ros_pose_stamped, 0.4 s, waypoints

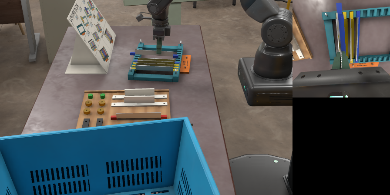R 500 -199 118, 3 0 -100, -11 -99 0, 2. Base. Camera 516 1531 951, 2 -85 -53, -100 -1 -2
pose: {position: {x: 0.5001, y: -0.1991, z: 0.1181}, orientation: {x: -0.998, y: 0.053, z: -0.017, w: 0.001}}
gripper: {position: 0.0022}
base: {forward: 0.0000, left: 0.0000, turn_left: 0.000}

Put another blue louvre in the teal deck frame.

pose: {position: {x: 0.4912, y: -0.2728, z: 0.1045}, orientation: {x: -0.998, y: 0.061, z: -0.019, w: -0.002}}
gripper: {position: 0.0002}
base: {forward: -0.0002, left: 0.0000, turn_left: 0.000}
